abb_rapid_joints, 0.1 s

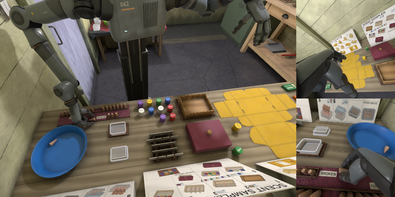R joints -43 76 -22 113 11 -11 100, 294 -380 838, -2 52 -85, 85 -44 -29, 10, tips 17 27 124, 25 64 125, 6 44 75, -13 40 67. L joints -25 59 56 126 -107 92 -167, 370 421 1226, 1 0 -100, -98 -17 -1, 96, tips 17 13 122, 29 -106 123, 6 -107 125, -18 -107 121. Torso joints 790. Base. Camera 796 -207 1551, -59 21 -78, 35 94 -1
T_ROB_R: MoveAbsJ [-43.1,75.9,-22.1,113.3,11.4,-10.6,99.8], vmax, fine, tool0;
T_ROB_R: g_MoveTo 10.5;
T_ROB_R: Set_thumb [17.4,26.9,124.3];
T_ROB_R: Set_index [25.0,63.8,125.1];
T_ROB_R: Set_middle [5.6,44.0,74.6];
T_ROB_R: Set_ring [-13.1,40.0,66.6];
T_ROB_L: MoveAbsJ [-25.4,59.4,56.5,126.5,-106.8,91.6,-167.1], vmax, fine, tool0;
T_ROB_L: g_MoveTo 96.0;
T_ROB_L: Set_thumb [16.9,12.6,122.0];
T_ROB_L: Set_index [29.1,-106.0,123.5];
T_ROB_L: Set_middle [5.6,-106.9,124.6];
T_ROB_L: Set_ring [-18.0,-107.0,121.0];
Set_torso [790.1];
Set_base [0.0,0.0,0.0];

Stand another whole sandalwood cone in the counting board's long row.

T_ROB_R: MoveAbsJ [-44.4,74.9,-20.9,114.0,10.7,-11.3,99.9], vmax, fine, tool0;
T_ROB_R: g_MoveTo 9.0;
T_ROB_R: Set_thumb [17.2,28.8,124.0];
T_ROB_R: Set_index [24.9,64.4,125.3];
T_ROB_R: Set_middle [5.6,44.0,74.0];
T_ROB_R: Set_ring [-13.1,40.0,66.7];
T_ROB_L: MoveAbsJ [-25.4,59.4,56.5,126.5,-106.7,91.6,-167.1], vmax, fine, tool0;
Set_base [0.0,-0.1,0.0];
